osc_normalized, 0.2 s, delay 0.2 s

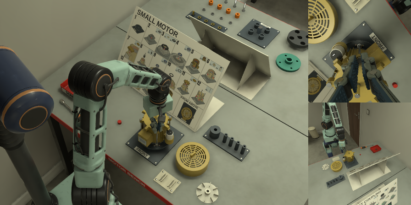R 424 95 178, 0 0 -100, -93 37 0, 9. Base. Camera -235 -498 1458, 45 42 -78, 69 -72 1

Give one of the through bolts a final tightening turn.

[0.000, 0.000, 0.000, 0.000, 0.000, 0.000, 0.71, 0.000, 0.000, 0.000]
